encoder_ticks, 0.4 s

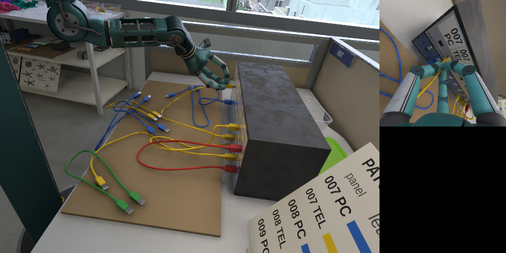R joints 22 -5 97 26 -54 57, 495 -168 117, 60 -56 -58, -38 -83 41, 5, tips 0 -8 153, 9 5 152, -11 7 153. Torso joints 762. Base. Camera -55 -687 442, 52 64 -57, 81 -59 7
2293,1995,3151,2346,1429,2691,5,0,-8,153,9,5,152,-11,7,153,762,0,0,2048

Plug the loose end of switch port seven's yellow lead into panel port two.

2302,2014,3137,2350,1416,2689,3,0,8,144,-8,-5,141,9,-5,141,762,0,0,2048
